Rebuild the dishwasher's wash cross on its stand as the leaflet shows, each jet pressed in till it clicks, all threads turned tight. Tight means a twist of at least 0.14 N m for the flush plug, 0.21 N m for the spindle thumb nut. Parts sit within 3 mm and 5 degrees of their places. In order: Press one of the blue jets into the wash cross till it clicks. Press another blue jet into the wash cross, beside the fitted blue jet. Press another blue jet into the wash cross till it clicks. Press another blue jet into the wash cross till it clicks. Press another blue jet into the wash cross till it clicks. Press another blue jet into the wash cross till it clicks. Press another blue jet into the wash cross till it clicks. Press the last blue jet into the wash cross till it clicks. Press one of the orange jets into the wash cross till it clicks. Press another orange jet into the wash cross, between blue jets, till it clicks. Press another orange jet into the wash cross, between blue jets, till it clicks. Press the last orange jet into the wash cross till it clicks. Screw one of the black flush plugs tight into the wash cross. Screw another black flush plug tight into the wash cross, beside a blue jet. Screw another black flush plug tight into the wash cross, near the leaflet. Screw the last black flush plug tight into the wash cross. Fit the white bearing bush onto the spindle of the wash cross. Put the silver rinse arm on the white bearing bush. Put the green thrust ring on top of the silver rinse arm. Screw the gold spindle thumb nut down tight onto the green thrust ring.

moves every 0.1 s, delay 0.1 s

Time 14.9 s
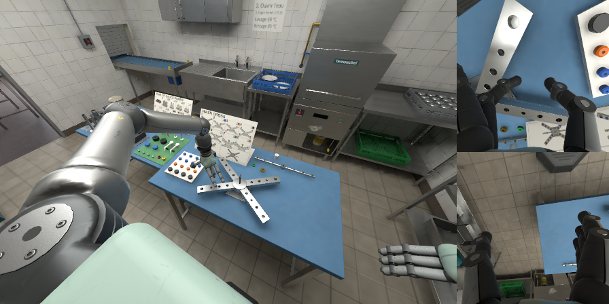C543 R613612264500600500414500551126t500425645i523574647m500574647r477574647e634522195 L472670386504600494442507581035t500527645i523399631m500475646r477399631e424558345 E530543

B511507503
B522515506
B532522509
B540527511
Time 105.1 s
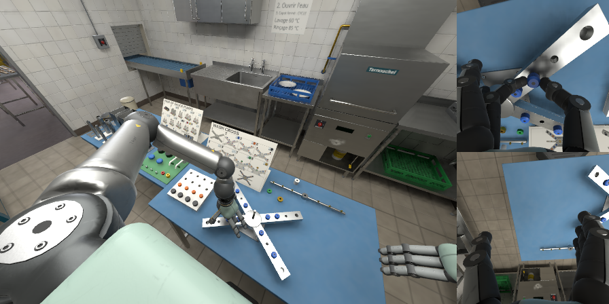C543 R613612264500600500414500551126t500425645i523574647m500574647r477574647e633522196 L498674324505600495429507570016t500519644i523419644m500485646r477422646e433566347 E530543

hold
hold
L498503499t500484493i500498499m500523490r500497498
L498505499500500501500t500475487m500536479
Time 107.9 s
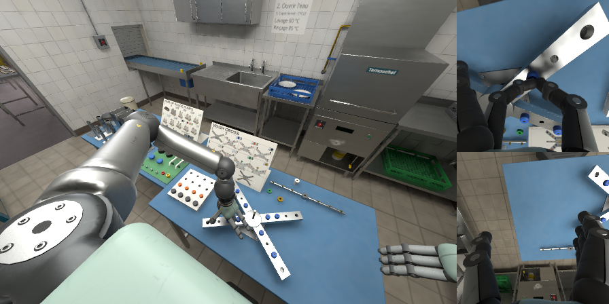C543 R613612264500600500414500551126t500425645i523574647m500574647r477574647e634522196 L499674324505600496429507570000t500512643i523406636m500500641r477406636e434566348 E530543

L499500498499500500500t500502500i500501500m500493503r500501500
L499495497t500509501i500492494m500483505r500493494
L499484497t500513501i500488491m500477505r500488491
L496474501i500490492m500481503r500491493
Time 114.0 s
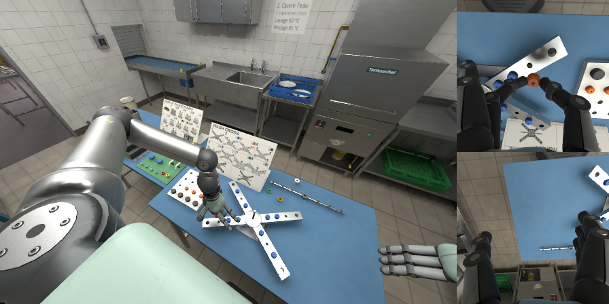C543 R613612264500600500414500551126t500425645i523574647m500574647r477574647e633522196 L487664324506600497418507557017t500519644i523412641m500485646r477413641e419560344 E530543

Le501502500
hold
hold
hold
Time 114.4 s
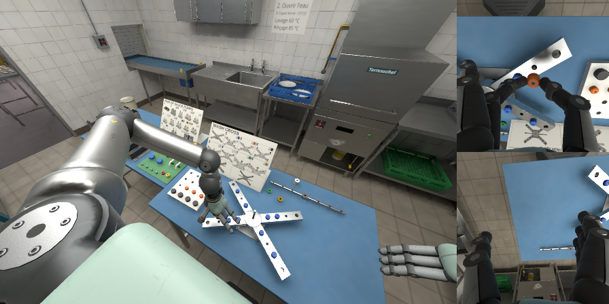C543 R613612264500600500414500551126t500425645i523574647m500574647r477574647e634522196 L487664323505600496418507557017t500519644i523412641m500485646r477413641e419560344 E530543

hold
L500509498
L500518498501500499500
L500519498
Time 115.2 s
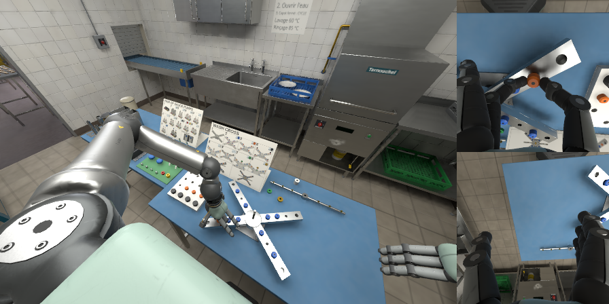C543 R613612264500600500414500551126t500425645i523574647m500574647r477574647e634522196 L488673323506600496418507557016t500519644i523412641m500485646r477413641e421565344 E530543

hold
hold
hold
L499500499t500488495m500517493r500498498
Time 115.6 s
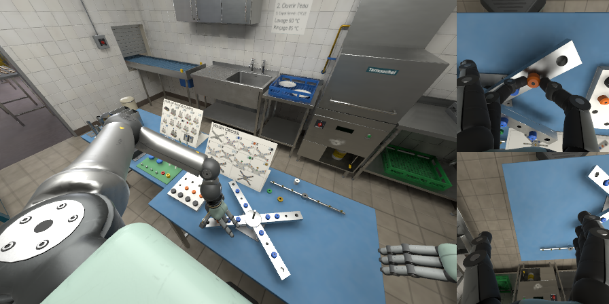C543 R613612264500600500414500551126t500425645i523574647m500574647r477574647e634522196 L487674323506600497418507557016t500519644i523412641m500485646r477413641e421566344 E530543

L498501499499500499500t500479491i500497498m500530485r500497498
L498502499t500472486m500539476
L498504499t500472486i500498499m500540475r500497498
L499506499r500499499
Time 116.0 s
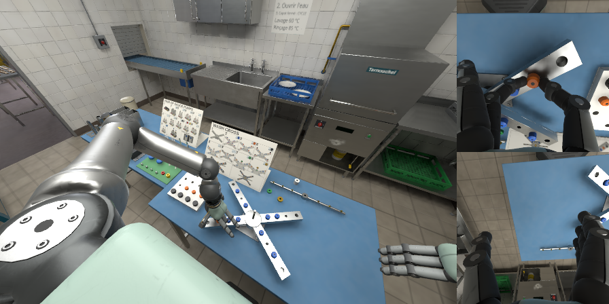C543 R613612264500600500414500551126t500425645i523574647m500574647r477574647e634522196 L487675323507600496418508557015t500517644i523411640m500485646r477411640e420566343 E530543

L499508499
L499509499i500501500
L499509499
L499508499t500474487i500502501m500541474
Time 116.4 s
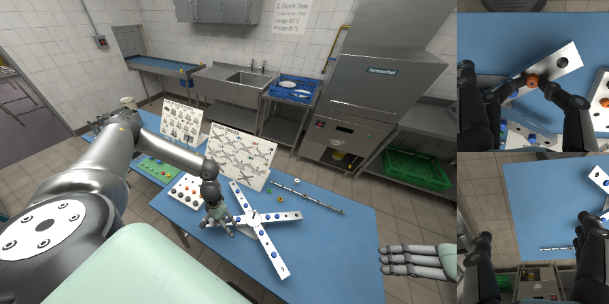C543 R613612264500600500414500551126t500425645i523574647m500574647r477574647e634522196 L487676323507600496418508557014t500516643i523412640m500484646r477415642e420567344 E530543

Li500505503
hold
hold
L499505499t500487495i500501500m500523490r500498499
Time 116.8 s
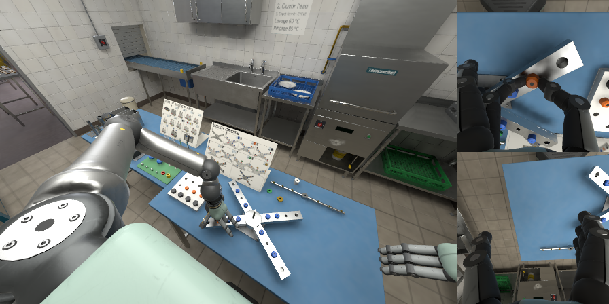C543 R613612264500600500414500551126t500425645i523574647m500574647r477574647e634522197 L487676324506600496418507557014t500516643i523416643m500484646r477415643e421567344 E530543

L499502499t500501500i500497498m500501500r500499500
L499499499m500501500e501498500
L499496499m500501500e502494501
L500492498r500501500e500496500
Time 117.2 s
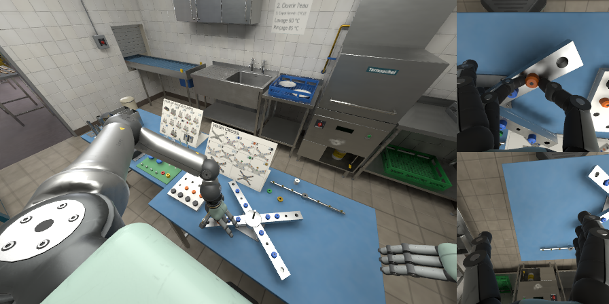C543 R613612264500600500414500551126t500425645i523574647m500574647r477574647e634522196 L487675323507600496418508557019t500518643i523414641m500481647r477415642e420566343 E530543

L500490498t500499500i500484488m500508497r500487491e499496500
L499492498501500500500t500493498i500488492m500517493
L500496499501500501500t500492498i500494496m500516494r500491494
L500500500t500492498i500503502m500512496r500497497
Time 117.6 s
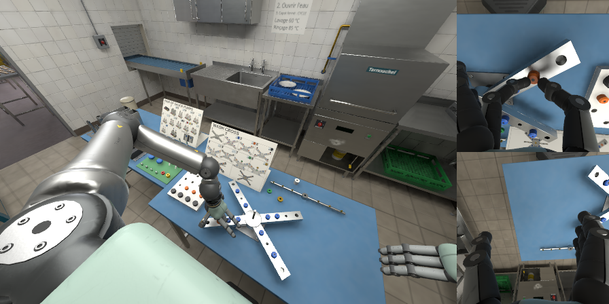C543 R613612264500600500414500551126t500425645i523574647m500574647r477574647e634522196 L487672323507600496418508557005t500515642i523402633m500493643r477404635e420564344 E530543

L500502500t500504503i500495496m500491505r500494494
L499505500t500504502m500493504
L499506499t500493498i500498498m500508497r500495496
L499506499i500503503m500511496r500499499
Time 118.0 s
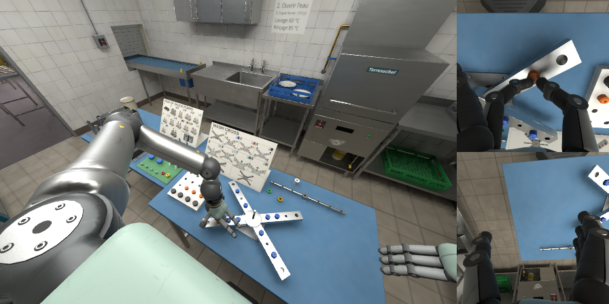C543 R613612264500600500414500551126t500425645i523574647m500574647r477574647e634522196 L487673323506600496418507557003t500515644i523399630m500494643r477403634e421565344 E530543

Lt500496499i500504503m500504500r500501501
Lt500499500m500497503
Lr500502502
L499503499t500499500i500502501r500501501
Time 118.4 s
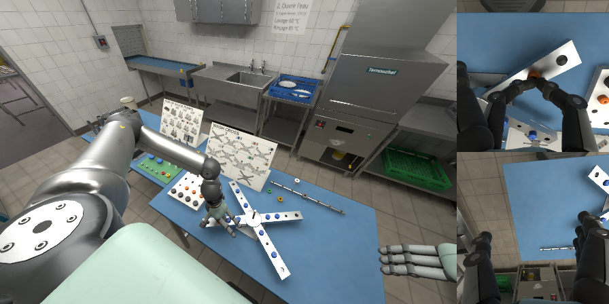C543 R613612264500600500414500551126t500425645i523574647m500574647r477574647e634522196 L488674323506600497418507557000t500513643i523404635m500498641r477403634e422565344 E530543

L499499499t500503501i500499500m500492504r500499499
L499492499t500509502i500496497m500484505r500496496
L499480499t500513501i500493494m500479504
L496471502500499500500m500483502
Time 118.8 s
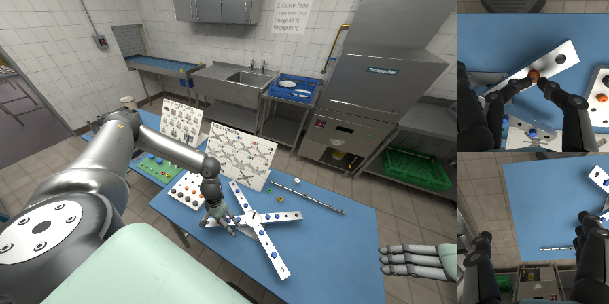C543 R613612264500600500414500551126t500425645i523574647m500574647r477574647e634522196 L487671323506600496418507557011t500517644i523402633m500488645r477404635e421564344 E530543

L483477515500493500500r500496497
L469489530500488500500t500504500
L460501539500485500500r500497497e460494479
L457509543500483500500r500496496e466494480
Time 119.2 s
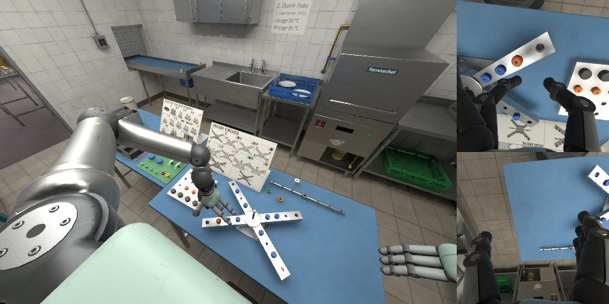C543 R613612264500600500414500551126t500425645i523574647m500574647r477574647e634522196 L476664334507600497410507543034t500526645i523398629m500475647r477402633e405559337 E530543

L457512544500483500500r500496496
L458512544500483500500
L458511543501483500500
L458512542501483500500
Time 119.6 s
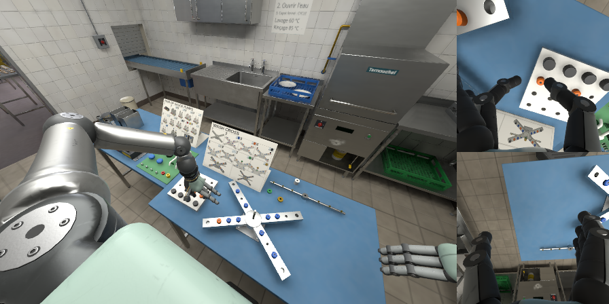C543 R613612264500600500414500551126t500425645i523574647m500574647r477574647e634522196 L460669351507600498403507521034t500527645i523398629m500475647r477402633e397558331 E530543

L459511540500483500500r500498498
L461510539500484500500
L469508532501487500500
L477506523501491500500r500497498
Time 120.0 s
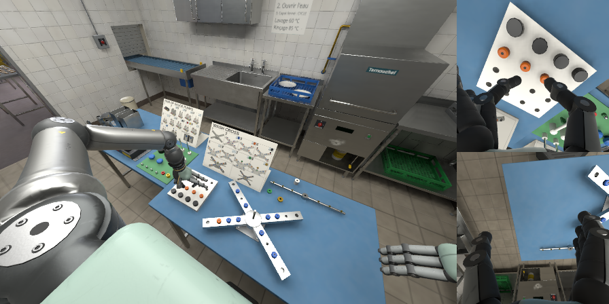C543 R613612264500600500414500551126t500425645i523574647m500574647r477574647e634522196 L443674369507600500400507497035t500527645i523398629m500475647r477403634e393559327 E530543

L488503511501495501500
Lr500496497
Lr500495496
hold
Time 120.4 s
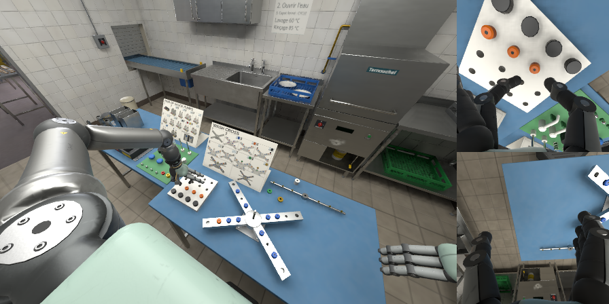C543 R613612264500600500414500551126t500425645i523574647m500574647r477574647e634522195 L438676374507600501401507490035t500527645i523398629m500475647r477400632e393560327 E530543

L500500499t500499500m500502500
L499507499500500499500t500498500i500500501m500504499r500499499
L500514498499500499500t500495499i500503503m500509498r500502502e508502507
L500515498t500501500i500500501m500501500r500500499
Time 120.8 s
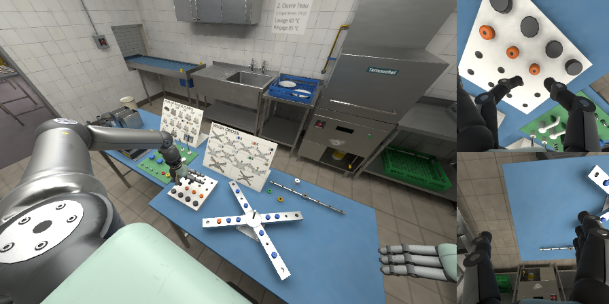C543 R613612264500600500414500551126t500425645i523574647m500574647r477574647e634522196 L438678374507600501401507490031t500526645i523397629m500477646r477398629e393561328 E530543

L501513499t500500501m500498501
L500512498t500501501i500499499r500499499
L501510499t500499500m500501500
L499510499t500495500m500505500
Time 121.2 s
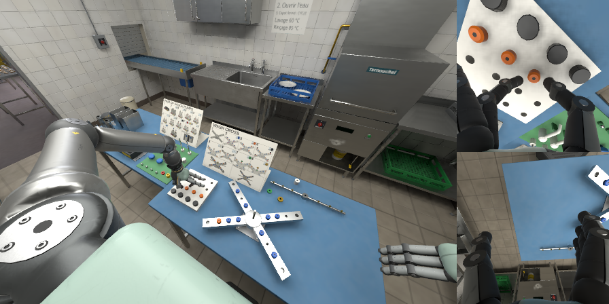C543 R613612264500600500414500551126t500425645i523574647m500574647r477574647e634522195 L438684373507600500401507490031t500525645i523399631m500477647r477400632e396562330 E530543

L499509499
L500505498t500495500m500505500
Lt500496500m500505500
Lt500496500m500505500
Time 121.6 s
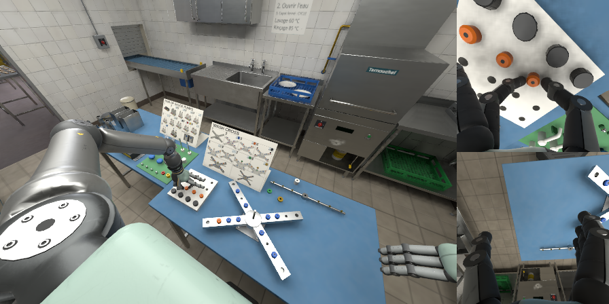C543 R613612264500600500414500551126t500425645i523574647m500574647r477574647e634522196 L438686374507600501401507490021t500521645i523400631m500482647r477399631e397563331 E530543

Lt500496500m500499500
Lt500499500m500503499
Lt500496499i500499499m500509497r500501500
L501501499t500493497i500503502m500515494r500504503
L501496499t500491497i500506505m500516494r500506505
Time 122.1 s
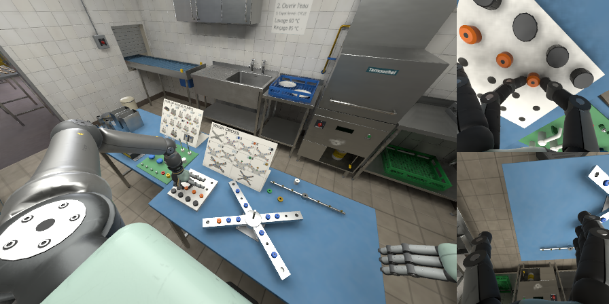C543 R613612264500600500414500551126t500425645i523574647m500574647r477574647e634522196 L438686374507600501401507490019t500520645i523400631m500483647r477400631e397563331 E530543

L500488499i500507505r500506504
L501477499i500505503r500504503
L506472497i500504503r500503502
L523476492i500506504m500514495
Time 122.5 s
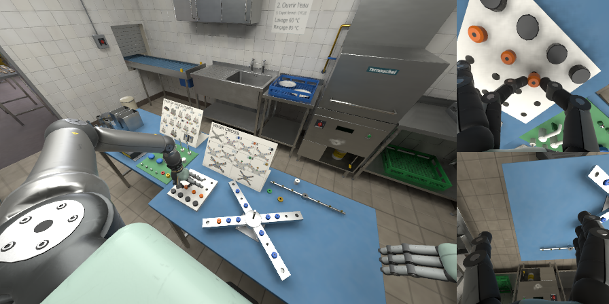C543 R613612264500600500414500551126t500425645i523574647m500574647r477574647e634522195 L438682373507600501401507490016t500519644i523409638m500485646r477410639e395561329 E530543

L540482487
L552487485i500503502r500499499e520498516
L555490484e527498520
L556490484t500491497i500501500
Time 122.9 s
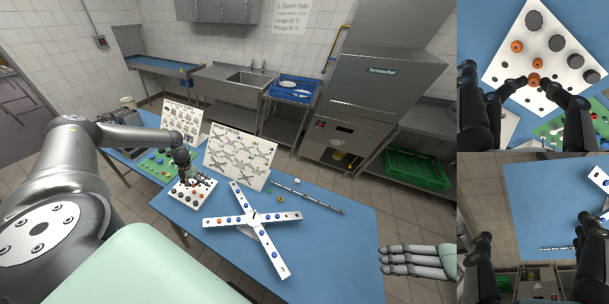C543 R613612264500600500414500551126t500425645i523574647m500574647r477574647e634522196 L454673369507600501401507490016t500519644i523414642m500485646r477413641e399560332 E530543

L555491483i500501500r500497498
L554491482
L555490482i500503502
L554491484i500505502e544500518
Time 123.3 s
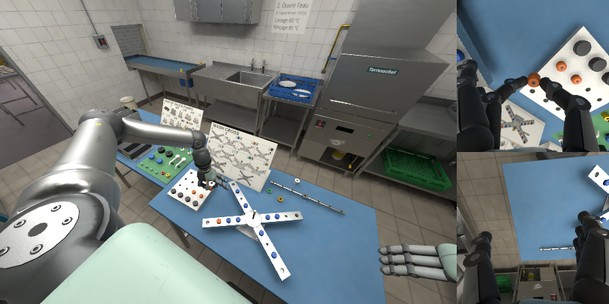C543 R613612264500600500414500551126t500425645i523574647m500574647r477574647e634522195 L478670362507600501401507490016t500519644i523415642m500485646r477415643e412561340 E530543

L555491484e546500516
L554491484e547501513
L549492485i500503501e546500510
L540493487
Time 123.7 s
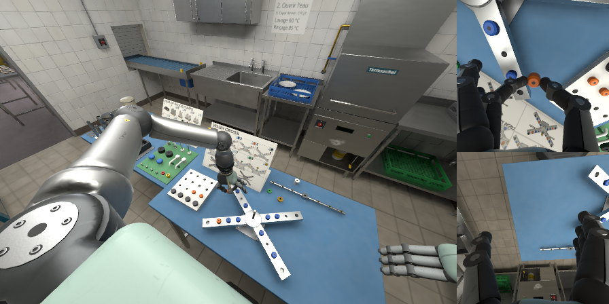C543 R613612264500600500414500551126t500425645i523574647m500574647r477574647e633523195 L505666355507600501401507490016t500519644i523420644m500485646r477414642e436561348 E530543

L529494490
L515496495
hold
hold
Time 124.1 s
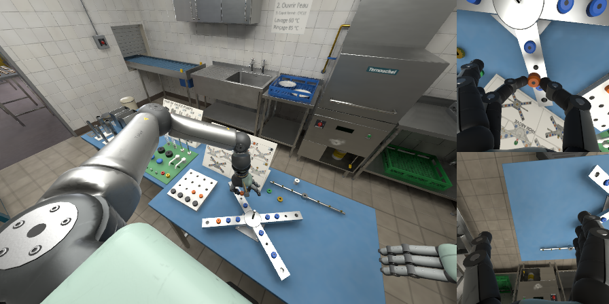C543 R612612264500600500414500551126t500425645i523574647m500574647r477574647e633522195 L515664352507600501401507490016t500519644i523422645m500485646r477414642e443561349 E530543

hold
hold
hold
L498499500
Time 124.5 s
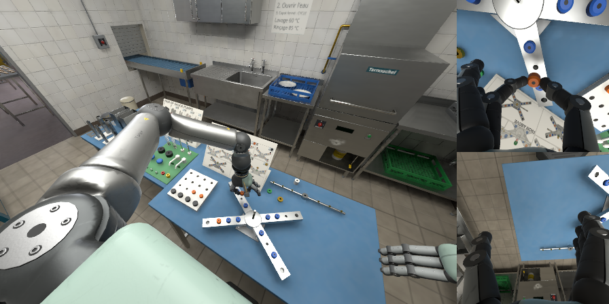C543 R613612264500600500414500551126t500425645i523574647m500574647r477574647e634522195 L515664352507600501401507490016t500519644i523422645m500485646r477414642e443561349 E530543

hold
hold
hold
L499509499499500500500
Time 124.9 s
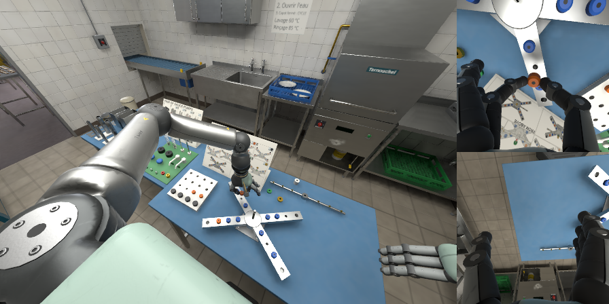C543 R613612264500600500414500551126t500425645i523574647m500574647r477574647e634522195 L515664352507600501401507490016t500519644i523422645m500485646r477414642e443561349 E530543

L499518499
L499519499
L500515499
L499512499
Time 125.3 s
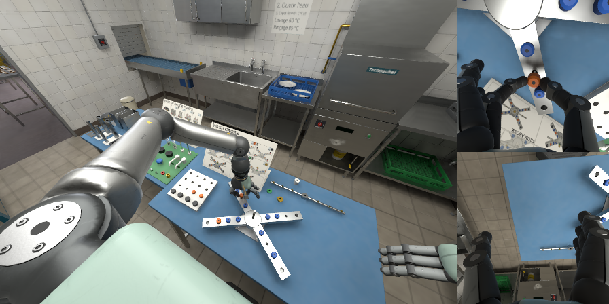C543 R613612264500600500414500551126t500425645i523574647m500574647r477574647e633522195 L515671352507600500401507490016t500519644i523422645m500485646r477414642e444564349 E530543

L499509499
L499504499
hold
hold
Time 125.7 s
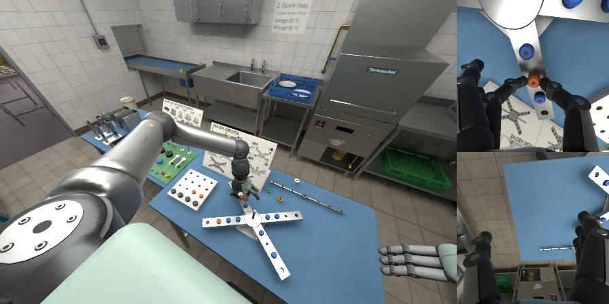C543 R613612264500600500414500551126t500425645i523574647m500574647r477574647e634522196 L515674352507600500401507490016t500519644i523422645m500485646r477414642e445567349 E530543

hold
L497502499500500498500t500484494i500497499m500524489r500496497
L496502499500500497500t500475488m500537478r500495497
L496504499500500497500t500472486i500499500m500540474r500496497
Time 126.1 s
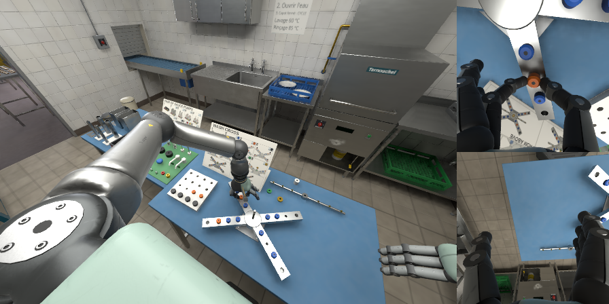C543 R613612264500600500414500551126t500425645i523574647m500574647r477574647e633522196 L515674352509600500401509490016t500518644i523420644m500485646r477414642e444567349 E530543

L497505499i500502501m500541473r500497498
L498506499t500473486
L498508499
L498509499
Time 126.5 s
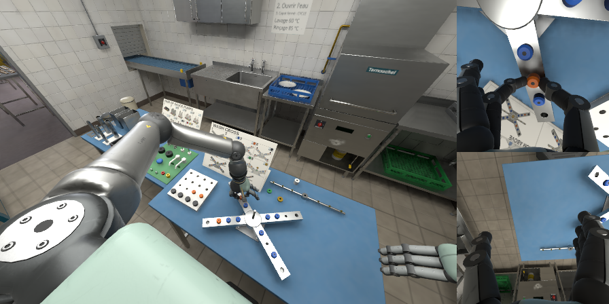C543 R613612264500600500414500551126t500425645i523574647m500574647r477574647e634522196 L515675352511599501401511490014t500517644i523421645m500485646r477413642e442568349 E530543

L498510499
L498508499
L498508499
hold
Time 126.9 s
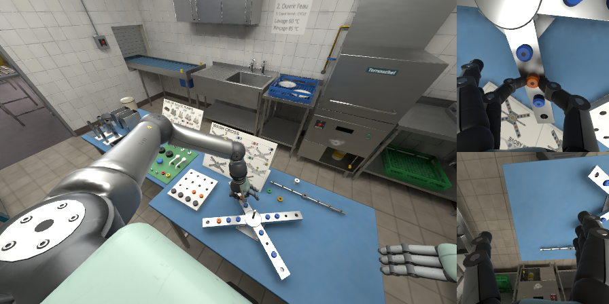C543 R613612264500600500414500551126t500425645i523574647m500574647r477574647e634522196 L515676353511599501401511490014t500516643i523421645m500484646r477413641e442568349 E530543

hold
L498505499t500487495m500524490r500499499
L498502499t500501500m500501500r500499500
L498499499m500501500
L498496499m500501500r500499499
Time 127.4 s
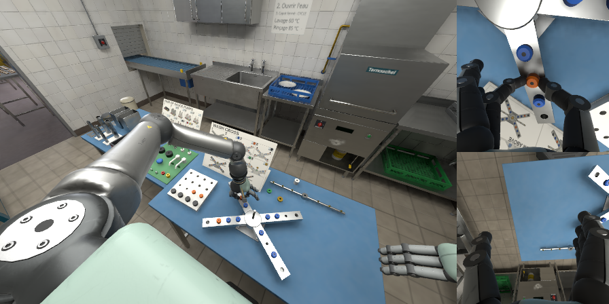C543 R613612264500600500414500551126t500425645i523574647m500574647r477574647e633522196 L515676352511599501401511490017t500517643i523421645m500482647r477414642e442568348 E530543

L499492499
L499490498500500500500t500499500i500477485m500509497r500486490e503493501
L500492498500500502500t500490497i500481488m500521491r500488492
L500496499500500504500t500489497i500489493m500520491r500494496
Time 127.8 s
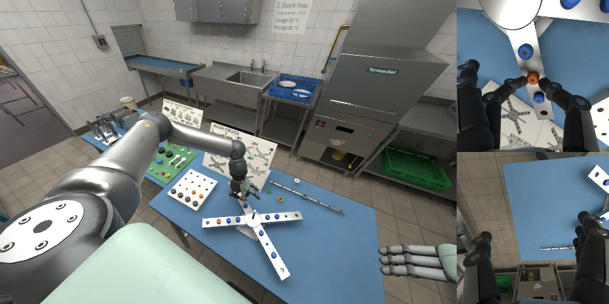C543 R613612264500600500414500551126t500425645i523574647m500574647r477574647e634523195 L515673352510599500401510490013t500517643i523410639m500487646r477407637e442567348 E530543

L500500500t500504502i500491493m500496502r500493494
L500502500t500504503m500489506
L499505499t500501501i500495496m500497502r500495495
L498506499t500489496i500502502m500516493r500501501
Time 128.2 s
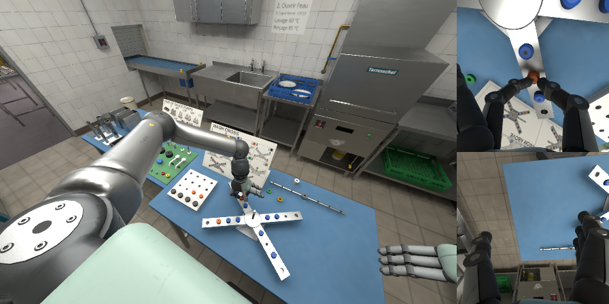C543 R612613264500600500414500551126t500425645i523574647m500574647r477574647e633523195 L515674352507600500401507490007t500516644i523398630m500492644r477399631e444566349 E530543

Lt500482492i500507506m500524487r500506505
Lt500487495i500507506m500517492r500507505
L499503499t500492497i500508506m500508497r500507505
Lt500497499i500507505m500502500r500507505
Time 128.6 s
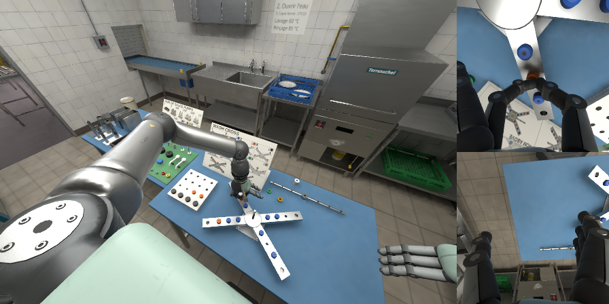C543 R613613264500600500414500551126t500425645i523574647m500574647r477574647e634523196 L515675352507600500401507490000t500512643i523404635m500499641r477406636e445567349 E530543

L500502499t500499500i500504503m500499502r500505504
L500498499t500502501i500499499m500494504r500501500
L499491499t500509502i500493494m500483505r500493494
L499480499t500513501i500493494m500478504r500490492
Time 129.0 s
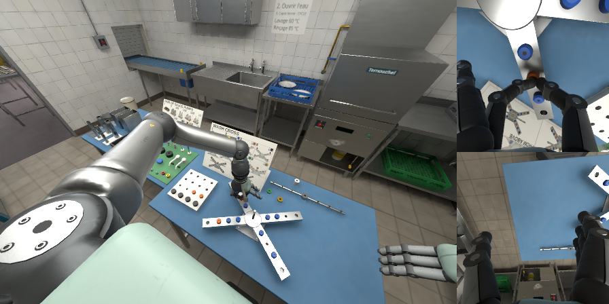C543 R613613264500600500414500551126t500425645i523574647m500574647r477574647e634523196 L515673352507600500401507490004t500514644i523407637m500493644r477410640e444566349 E530543

L495472500t500512501i500490492m500482502r500488490
L478477504m500489501
L459488508r500493494e464489496
L447500512t500502500e456494492
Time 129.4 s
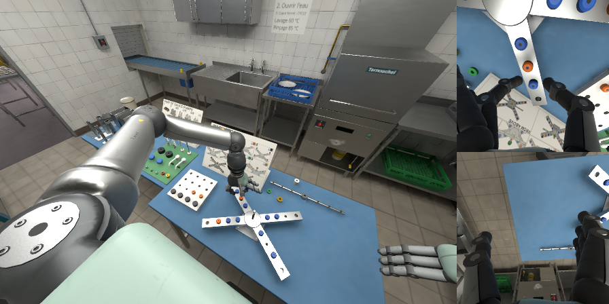C543 R612613263500600500414500551126t500425645i523574647m500574647r477574647e633523196 L508664353507600500401507490032t500525645i523397629m500476646r477403634e438562349 E530543

L443508513e454499488
L442512513e457499486
L442513513r500497497
L444512513
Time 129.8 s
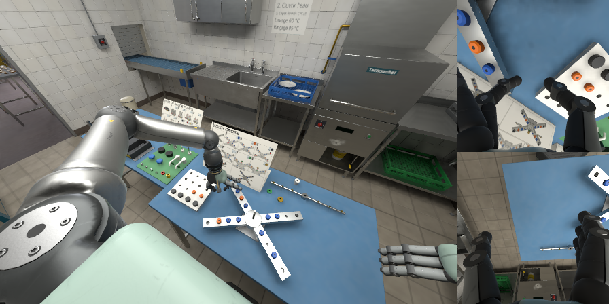C543 R613612264500600500414500551126t500425645i523574647m500574647r477574647e634522195 L484668359507600500401507490034t500526645i523397629m500475647r477399631e419560343 E530543

L444511512
L445511512r500497497
L448511511
L458509509
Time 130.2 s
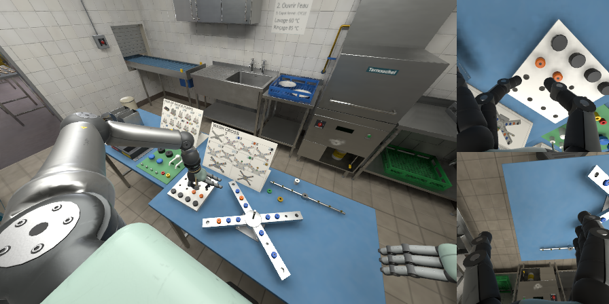C543 R613612264500600500414500551126t500425645i523574647m500574647r477574647e634522195 L457674365507600500401507490034t500527645i523397629m500475647r477400631e399560333 E530543

L469506506501500500500
L484503503
L495500501
hold
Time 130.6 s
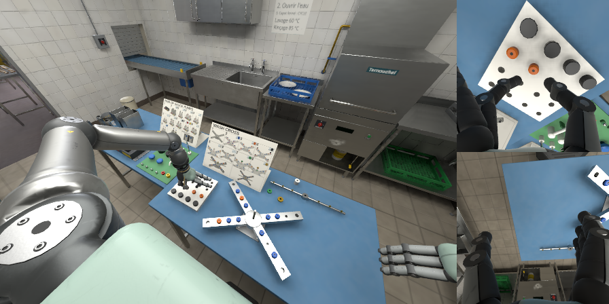C543 R613612264500600500414500551126t500425645i523574647m500574647r477574647e634522196 L449676367508600500401508490034t500527645i523397629m500475647r477400631e396561330 E530543

hold
hold
hold
L501499498
hold
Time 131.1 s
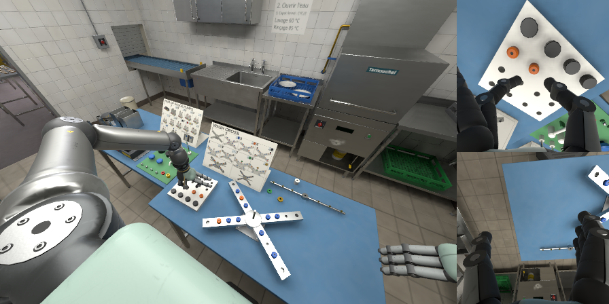C543 R613612264500600500414500551126t500425645i523574647m500574647r477574647e634522196 L449675367507600500401507490034t500527645i523397629m500475647r477400631e395560330 E530543

hold
hold
L501506499t500499500m500502500r500498498
L501514499t500496499i500502502m500507498r500499499
L500516499t500499500i500501500m500502500r500497498e509503507
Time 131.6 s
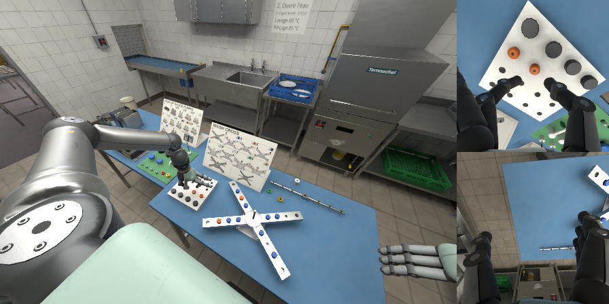C543 R613612264500600500414500551126t500425645i523574647m500574647r477574647e634522196 L450677367507600500401507490033t500526645i523397629m500476647r477400632e397562331 E530543

L500514500t500496499i500501501m500506498r500498498
L501511500t500500501i500499499m500498501r500497497
L499511498m500500501
L499510498t500497500m500502501
